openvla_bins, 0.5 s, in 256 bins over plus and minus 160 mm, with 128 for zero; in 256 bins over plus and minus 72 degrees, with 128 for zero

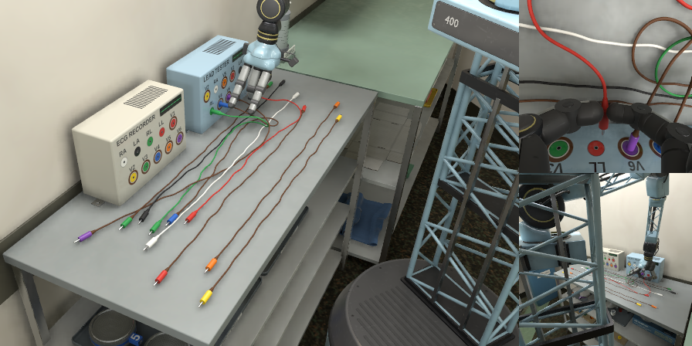R -11 -229 1619, -18 84 51, -34 43 -84, 2, tips 0 -15 156, 30 122 159, 0 11 159, -30 123 159. Base. Camera 790, 4 -82 -57

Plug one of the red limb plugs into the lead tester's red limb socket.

108 122 137 127 134 129 0 128 128 128 128 128 128 128 128 128 128 128 128 128 128 128
